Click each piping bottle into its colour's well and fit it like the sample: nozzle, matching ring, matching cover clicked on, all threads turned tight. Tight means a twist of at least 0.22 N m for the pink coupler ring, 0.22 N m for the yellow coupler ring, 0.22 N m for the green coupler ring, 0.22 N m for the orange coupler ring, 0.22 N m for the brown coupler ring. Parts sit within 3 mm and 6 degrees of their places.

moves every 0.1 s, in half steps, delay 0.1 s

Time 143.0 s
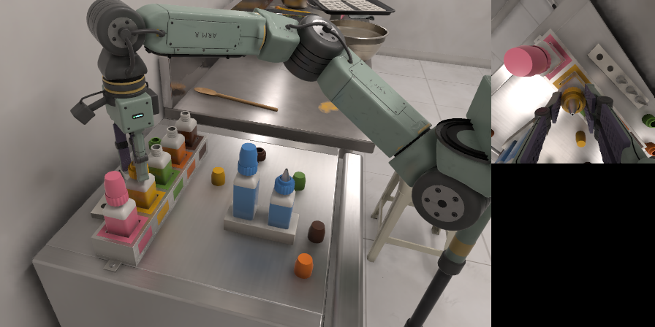C535 R456600389500600499444500583034e536556428

hold
R503498502500504500510
hold
hold
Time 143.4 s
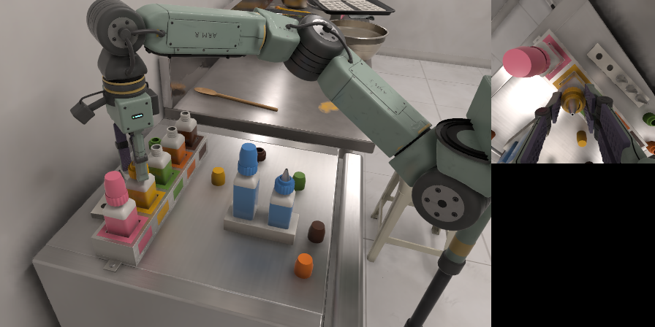C535 R456600389500600499445500584035e536556428

R500498500
hold
hold
hold
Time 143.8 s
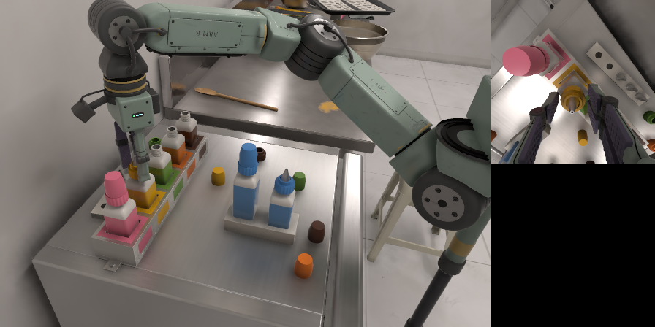C535 R456600389500600500446500584044e536556428

hold
R500478500
R505458503500498500500
R522460518500494500500e513496513
R541480540501488498500e526516542
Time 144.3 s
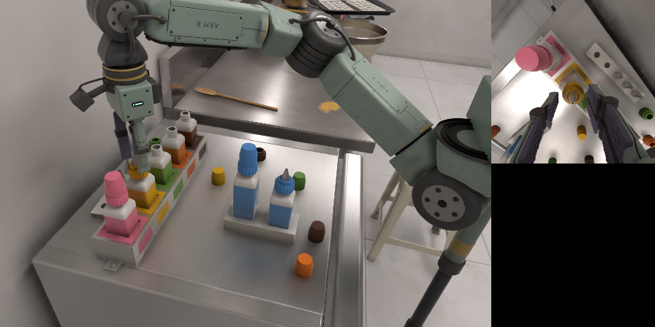C535 R458593390500600500444500583044e537555429

R558494558500482500500e546518562
R571502568500480500500
R581508571501478498500
R579512570499478497500
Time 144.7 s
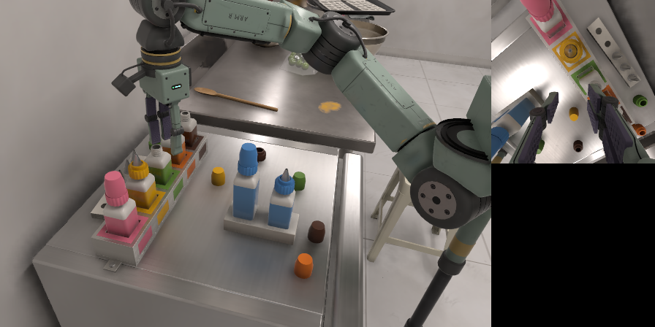C535 R473593404499600500433499574044e551558443

R574520567499478497500
R565528562499478497500
R551542546500478500500
R539556536500478500500
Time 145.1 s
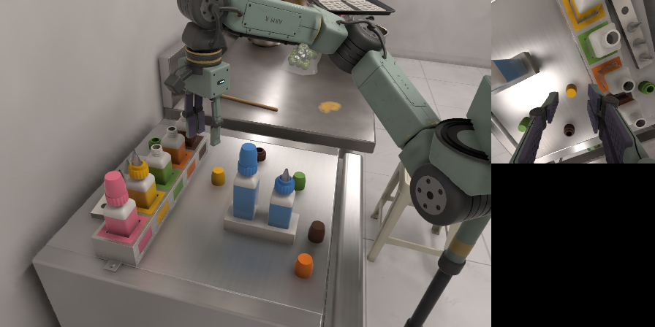C535 R487599417499600500422499562044e566563454

R526572526501478498500
R513578513499480497500
R507566504499482497500
R502548501500486500500
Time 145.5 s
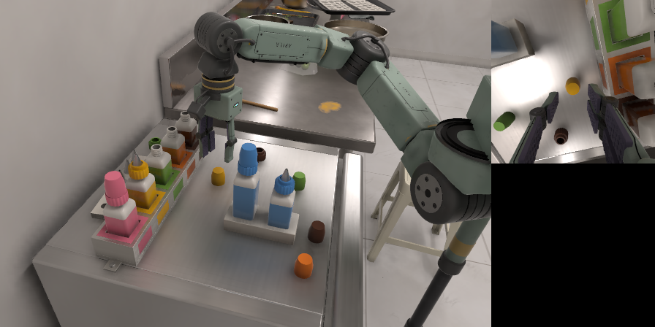C535 R491614420500600500413500549044e571573459

R500526500500492500500
hold
hold
hold
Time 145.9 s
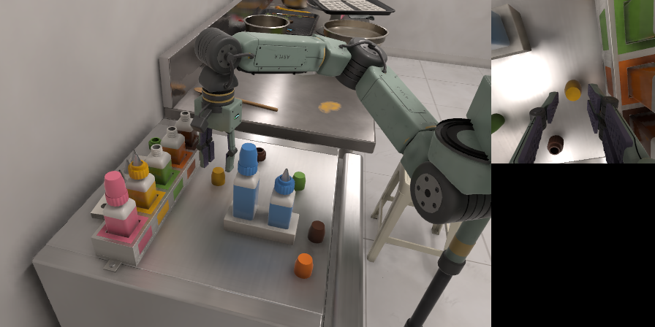C535 R491618420500600500411500546044e571575459

R500518500
R500536500
R500540500
R500532500
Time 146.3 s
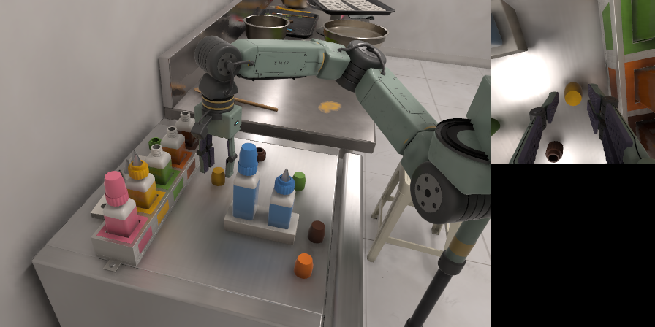C535 R491624420500600500411500546044e571577460

R500520500
R500512500
hold
hold
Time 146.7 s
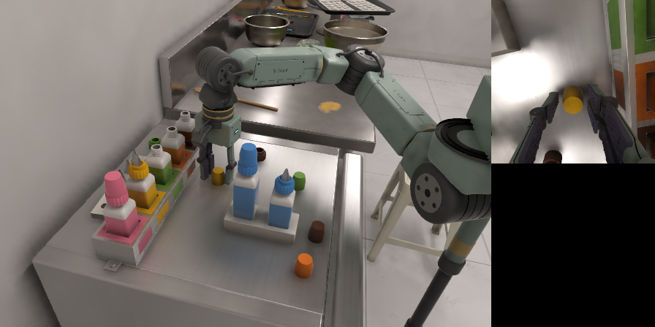C535 R491627420500600500411500546044e571579461

R500500500500500500460
R500500500500500500460
R500500500500500500460
R500500500500500500462
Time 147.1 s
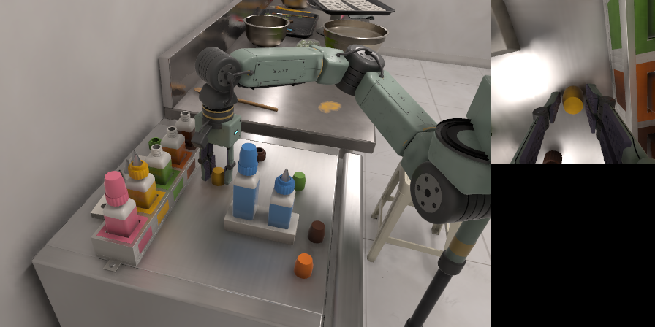C535 R491627420500600500411500546031e571579461

hold
hold
hold
hold
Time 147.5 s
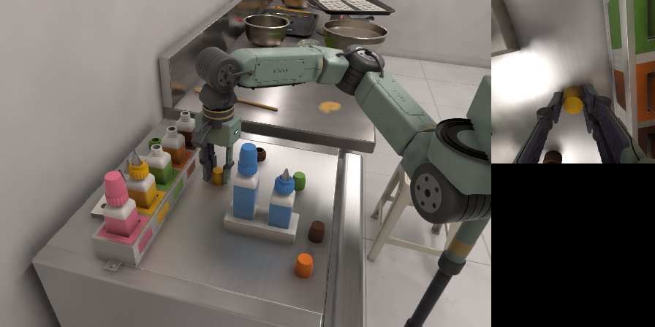C535 R491627420500600500411500546030e571579461

hold
hold
R500476500500498500500
R498448499
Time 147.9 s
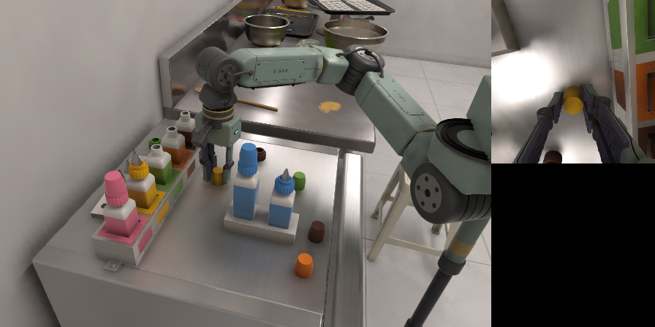C535 R491625420500600500411501545030e571578461

R496428495502498501500
R490418489500498500500
R479416480500496500500
R469422471
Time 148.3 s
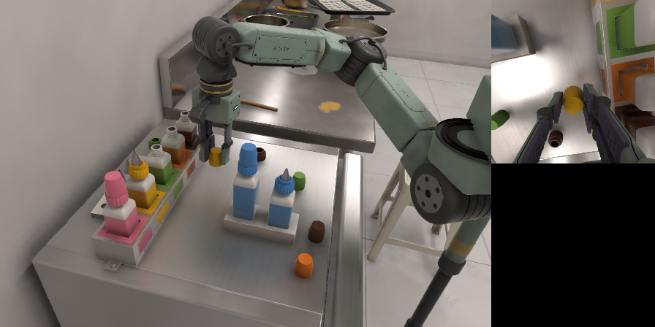C535 R489608418500600500410500544030e567570457

R456432461500496500500
R447440453
R439448446500498500500
R434450440502496501500
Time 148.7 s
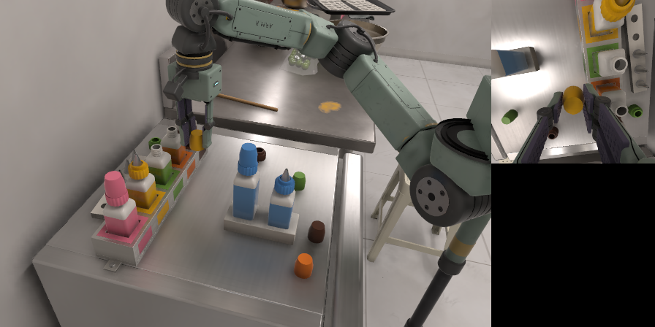C535 R477594408501600499409501542030e554562447

R434454440
R435454438
R439460443499496502500
R441466447
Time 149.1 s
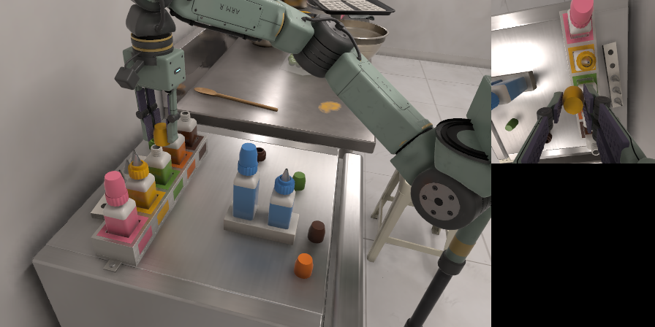C535 R463584395501600500408501539030e539557432

R454482460
R471496475502498501500
R484502488
hold
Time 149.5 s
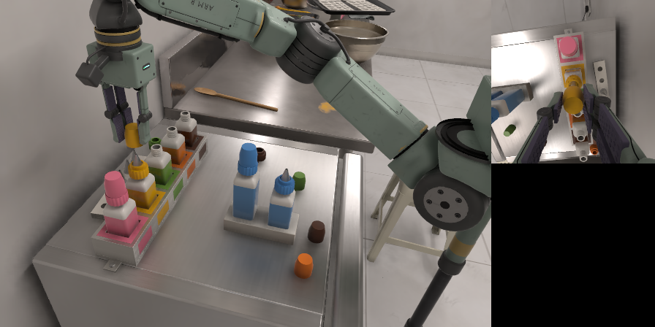C535 R456582389501600500407501538030e532556423

hold
hold
R503520499
R503540499
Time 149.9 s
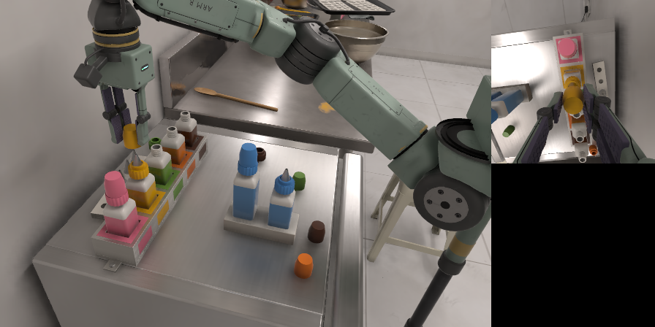C535 R456583389500600500407500538030e532556423

R502546501
R500538500
R500532500
R499526502
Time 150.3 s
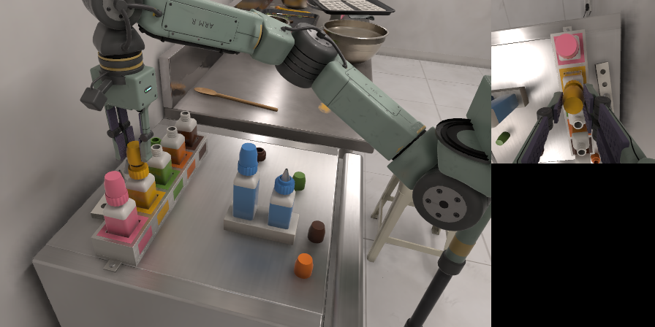C535 R456592389500600500407500538030e533560427

R500524500
R500522500
R500526500
R500532500
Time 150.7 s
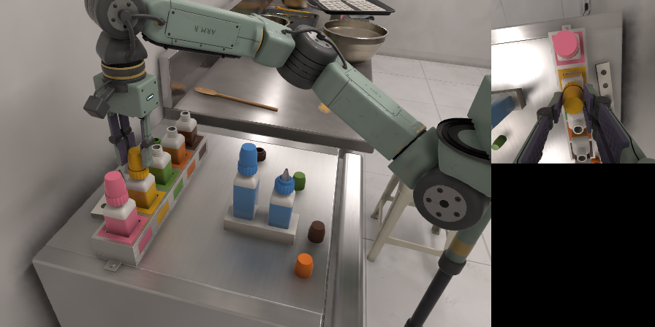C535 R456594389499600500407499538030e533561428

R500532500
R500530500
R500520500
R500510500
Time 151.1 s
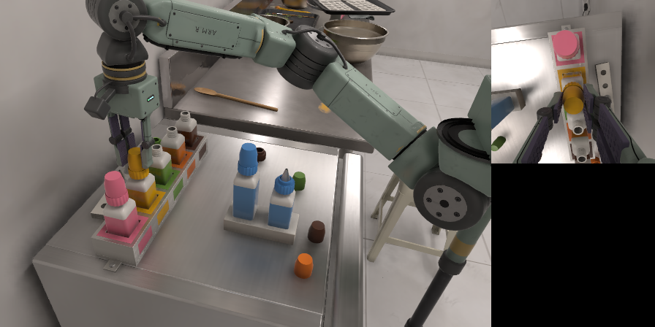C535 R456594389499600500407499538030e533561428

R500502500
R500496500
hold
hold
R500500500500500500500
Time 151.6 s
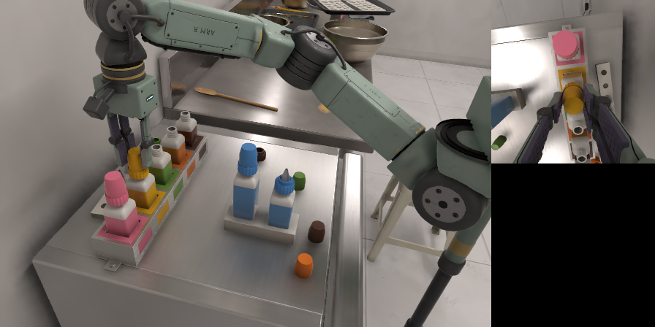C535 R456594389499600500407499538030e533561428

hold
hold
hold
R500500500500500500512
hold
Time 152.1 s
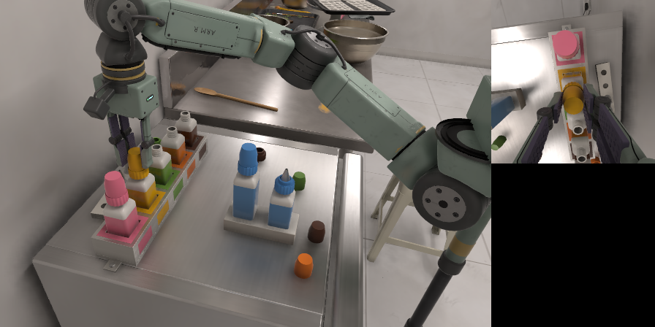C535 R456594389499600500407499538030e533561428

hold
hold
hold
hold
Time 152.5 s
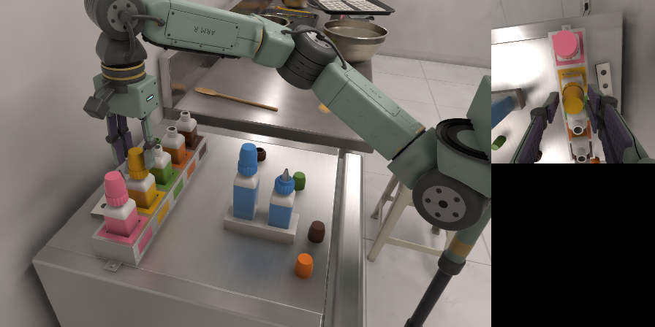C535 R456594389499600500407499538042e533561428

R500470500499496497500
R499442502499492497500
R493436507500488500500
R487448518500486500494
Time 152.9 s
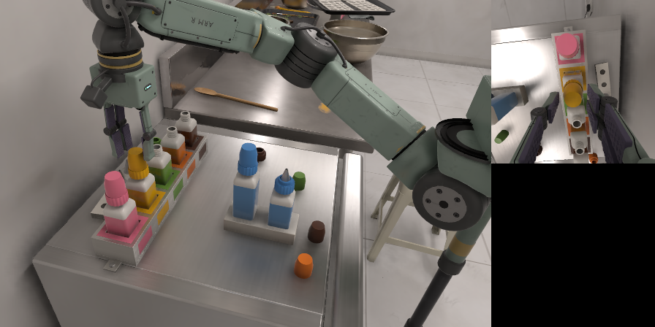C535 R456586389500600500406500534042e532557424

R475480532500486500500
R464514546502486501489
R455546557500486500500
R452566562500486500497
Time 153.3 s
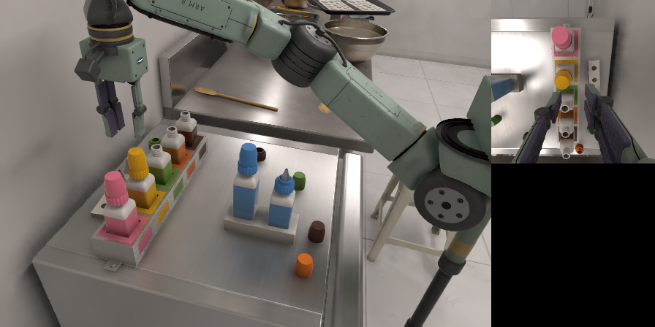C535 R450584397500600500403500523030e529559421

R456578560502484501500
R459582555501484503500
R465586544501486503500
R474586534502486501500
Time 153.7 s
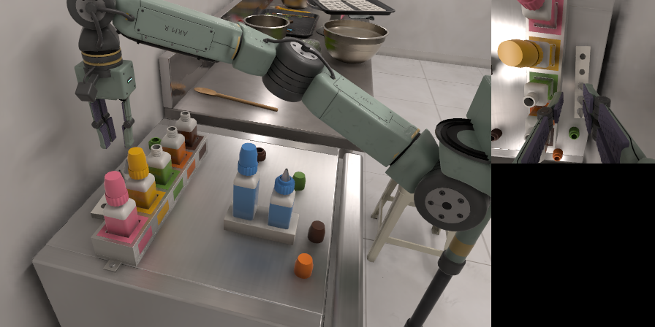C535 R441601410500600499401500512030e525569423

R487568518502488501500
R494550506500490500500
R499526502
hold
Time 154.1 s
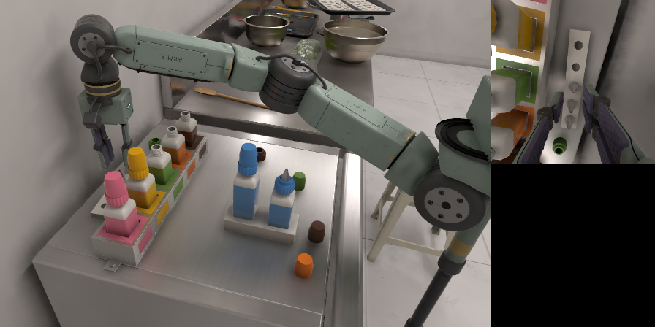C535 R438615413501600500400501504030e525574426

hold
hold
hold
R500520500
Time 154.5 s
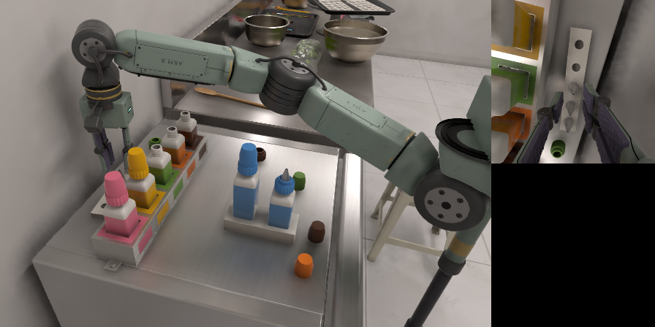C535 R438615413500600500400500504030e525574426

R500538500
R500542500
R499534497
R501522498
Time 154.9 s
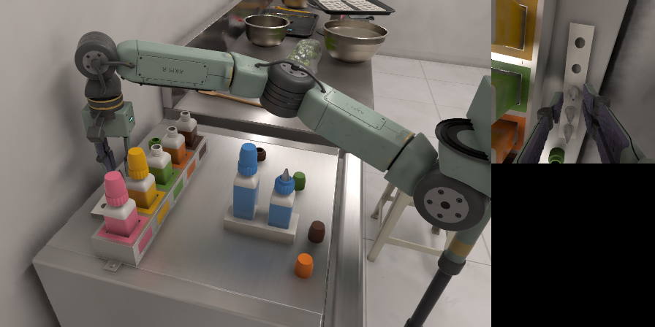C535 R438622413500600500400500504030e525578428

R500514500
hold
hold
R500500500500500500483
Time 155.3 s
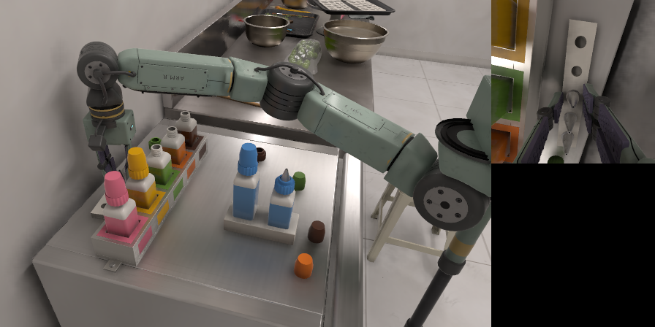C535 R438624413500600500400500504029e526579428

hold
hold
hold
hold
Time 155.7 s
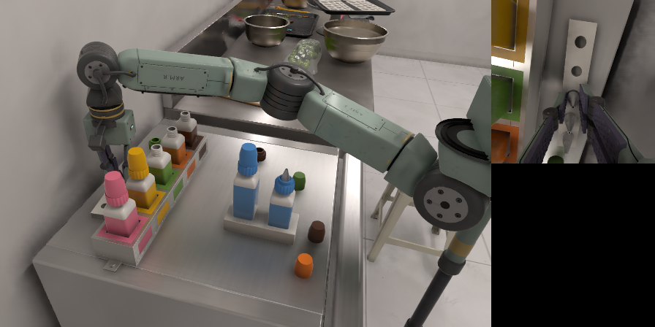C535 R438624413500600500400500504016e525579428

hold
R500500500500500500496
hold
hold
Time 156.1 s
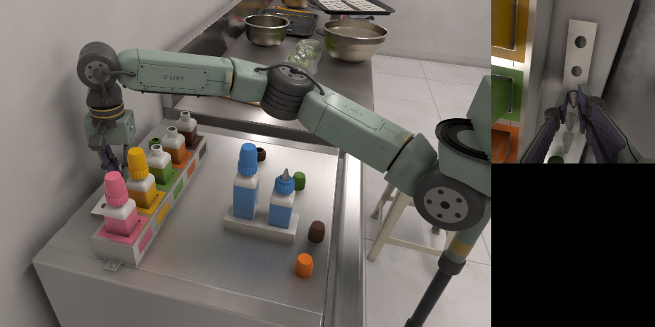C535 R438624413500600500400500504015e525579428

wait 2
R500476500
R500448500
R503422499
R507410497
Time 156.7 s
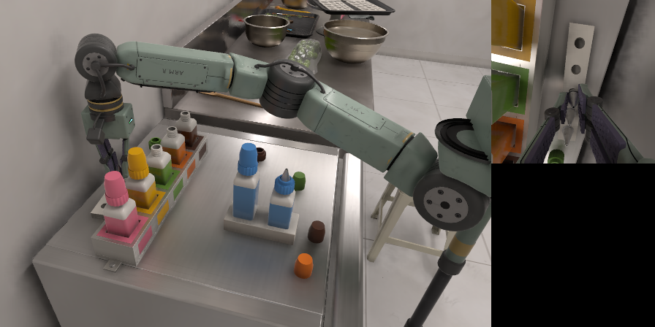C535 R438617413500600500400500504015e525574426

R515408495
R528414494
R545424488
R561436486
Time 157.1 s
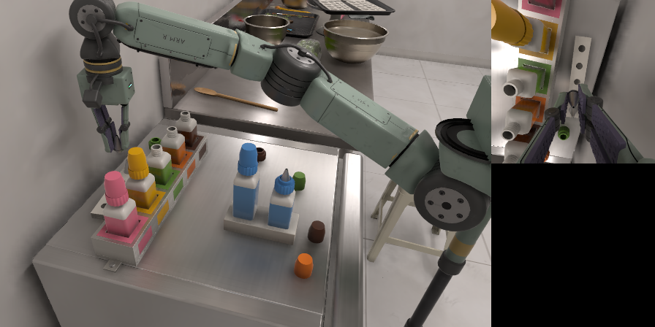C535 R443597412500600500400500504015e528565425

R572450483
R573466482
R558486486
R539500491
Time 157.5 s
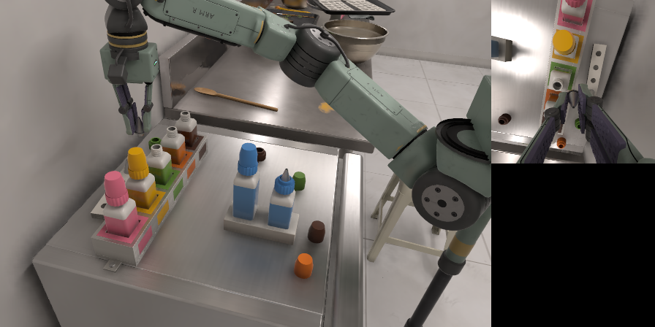C535 R457588408499600501400499504015e538560434

R519504495
hold
hold
hold
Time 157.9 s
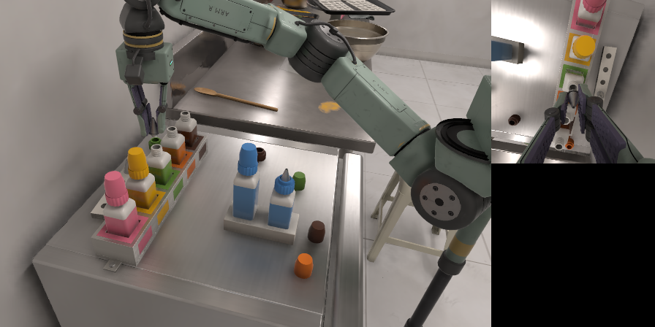C535 R461588407500600500400500504015e540560435

R501518498
R501532498
R500534500
R500526500
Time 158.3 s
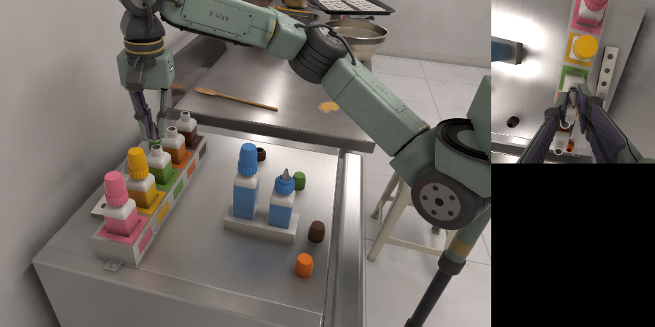C535 R461593407501600500400501504015e540563437

R502518501
R502514501
R500510500
hold
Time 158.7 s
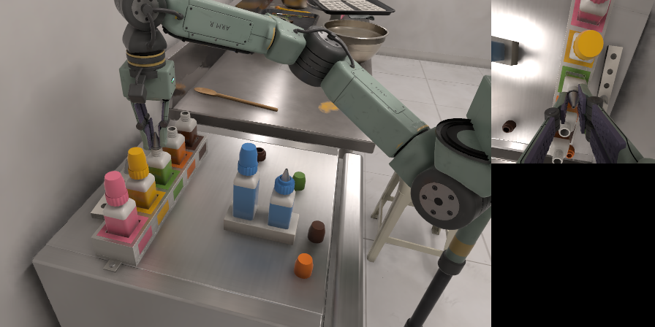C535 R461596407500600500400500504015e541564438

hold
R498502499500500500512
hold
hold
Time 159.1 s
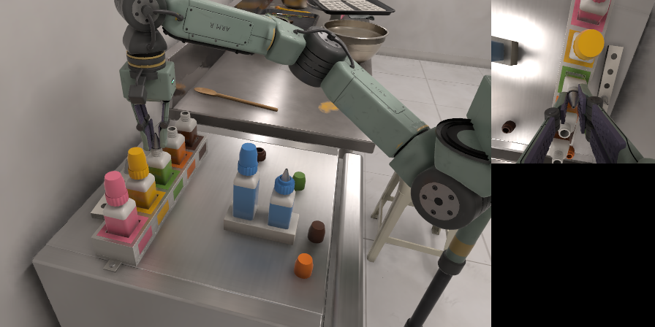C535 R461597407500600500400500504018e541564438

hold
hold
hold
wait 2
R502478501500494500500
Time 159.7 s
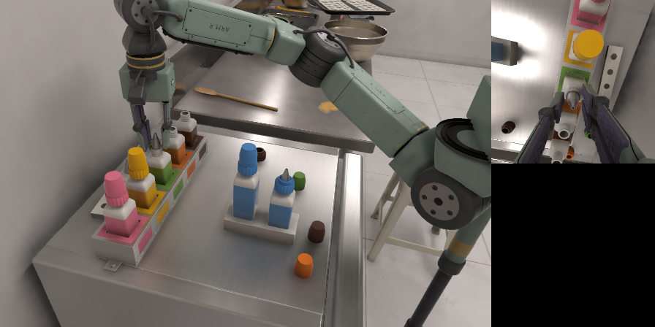C535 R461597407500600500400500504027e541564438

R499460506500488500500
R492466532500484500500
R483486562500482500507
R477506587500482500500
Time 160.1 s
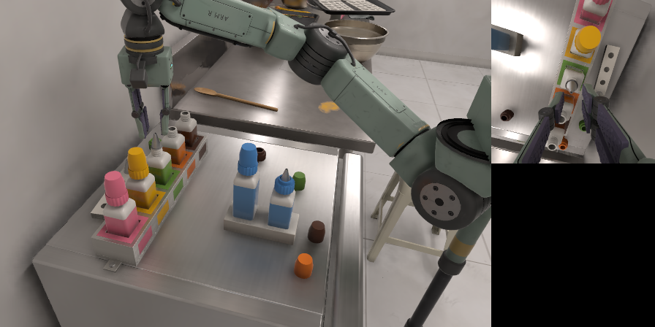C535 R459591414500600500400500493028e540562437

R473514601500482500514
R472520605500482500500
R474522602502480501509
R476526591502480501500
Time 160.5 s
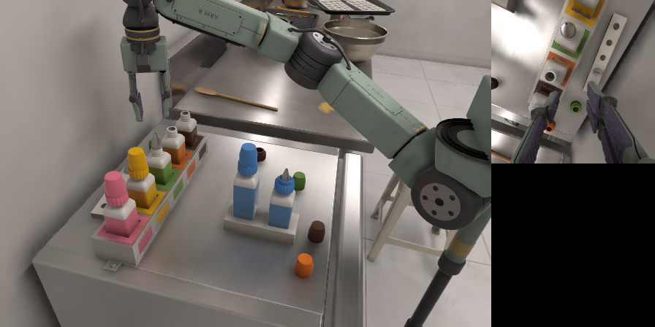C535 R454594436501600499402501479045e538566436

R478534578502482501500
R480548566502482501500
R483562553502482501500
R488576538502480501500
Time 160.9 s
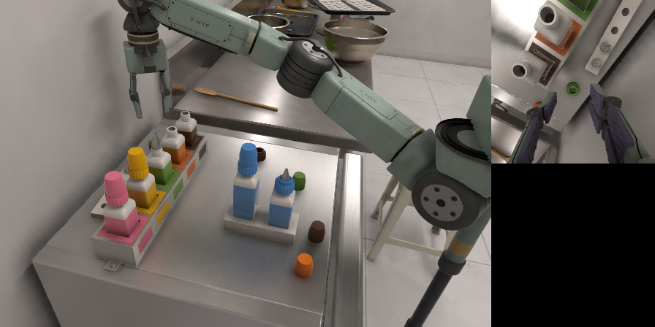C535 R450604451501600499406500466049e534571435

R493584522502480501500
R498572511502484501500
R499550502501488503500
R500526500
